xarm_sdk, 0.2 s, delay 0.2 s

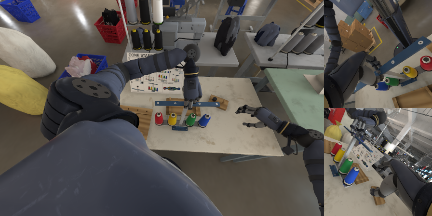R 562 -73 244, 2 53 -85, 13 84 53, 60, tips 15 9 125, 24 84 125, 7 84 125, -10 40 66, -21 39 59. L 403 169 292, 8 -11 -99, 72 69 -2, 19, tips 15 -29 124, 24 -62 126, 6 -63 125, -10 -43 56, -22 -42 51. Base. Head 44 60. Camera 98 46 778, 36 35 -87, 70 -72 0
right.set_servo_cartesian([561.6, -72.7, 243.8, 147.8, -3.1, 173.0])
right.set_gripper_position(527)
right.move_thumb(14.9, 9.3, 124.6)
right.move_index(24.1, 83.7, 125.2)
right.move_middle(6.7, 84.0, 125.3)
right.move_ring(-9.8, 39.8, 65.8)
right.move_little(-21.4, 39.0, 59.4)
left.set_servo_cartesian([402.7, 169.3, 292.5, -178.9, 7.5, 133.8])
left.set_gripper_position(169)
left.move_thumb(15.1, -28.5, 124.5)
left.move_index(23.6, -62.3, 126.1)
left.move_middle(6.2, -63.0, 124.9)
left.move_ring(-10.0, -42.8, 56.2)
left.move_little(-22.0, -41.9, 51.0)
base.move(0.0, 0.0, 0.0)
head.move(44.0, 60.1)

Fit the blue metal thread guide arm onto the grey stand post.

right.set_servo_cartesian([563.6, -72.7, 254.2, 147.9, -3.1, 173.0])
right.set_gripper_position(529)
right.move_thumb(14.9, 9.6, 124.6)
right.move_index(24.1, 83.8, 125.2)
right.move_middle(6.6, 84.8, 125.2)
right.move_ring(-9.8, 39.7, 65.8)
right.move_little(-20.9, 39.0, 59.1)
left.set_servo_cartesian([402.2, 169.1, 292.6, -178.9, 7.5, 133.8])
left.set_gripper_position(41)
left.move_thumb(15.6, -32.0, 123.5)
left.move_index(23.1, -59.3, 125.1)
left.move_middle(6.2, -61.0, 124.4)
left.move_ring(-10.1, -43.0, 56.1)
left.move_little(-21.6, -41.9, 50.9)
base.move(0.1, 0.1, 0.0)
head.move(43.9, 60.0)
